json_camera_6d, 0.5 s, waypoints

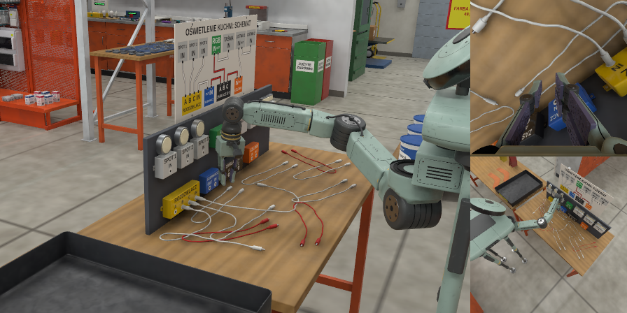R -26 71 1747, -8 89 45, -94 8 -33, 22. Base. Camera 729, 3 -95 -32
{"arm": {"position": [-0.026, 0.071, 1.747], "rotation": [0.326, 0.451, -0.831, -0.942, 0.077, -0.327], "gripper": 0.022}, "base": [0.000, 0.000, 0.000]}

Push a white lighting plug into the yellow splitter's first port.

{"arm": {"position": [0.013, 0.070, 1.827], "rotation": [-0.371, 0.405, -0.835, -0.928, -0.149, 0.340], "gripper": 0.022}, "base": [0.000, 0.000, 0.000]}
